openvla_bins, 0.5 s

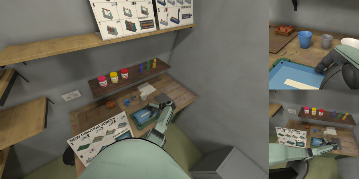R 133 244 944, -45 78 44, -52 -63 58, 62, tips 21 2 150, 20 113 152, 8 54 76, -14 51 67. Base. Head -2 47. Camera 918, 0 -68 -73

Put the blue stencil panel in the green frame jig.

128 129 130 128 127 129 104 128 126 128 128 130 128 128 128 128 128 128 128 128 128 128 128 128
